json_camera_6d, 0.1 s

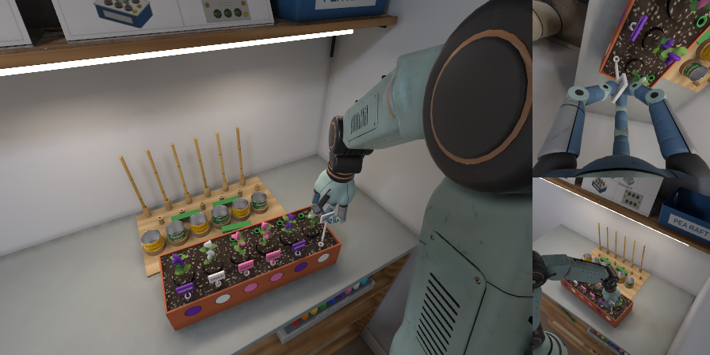R 159 95 666, -1 69 72, -39 -67 63, 2, tips 0 -15 146, 7 3 146, -5 3 147. Base. Camera 1574, 0 -77 -63
{"arm": {"position": [0.159, 0.095, 0.666], "rotation": [-0.921, 0.274, -0.278, -0.390, -0.667, 0.635], "gripper": 0.002, "thumb": [0.000, -0.015, 0.146], "index": [0.007, 0.003, 0.146], "middle": [-0.005, 0.003, 0.147]}, "base": [0.000, 0.000, 0.000]}

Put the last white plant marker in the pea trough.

{"arm": {"position": [0.158, 0.107, 0.676], "rotation": [-0.921, 0.277, -0.275, -0.390, -0.673, 0.629], "gripper": 0.000, "thumb": [0.000, -0.006, 0.142], "index": [-0.004, -0.002, 0.139], "middle": [0.007, -0.004, 0.139]}, "base": [0.000, 0.000, 0.000]}
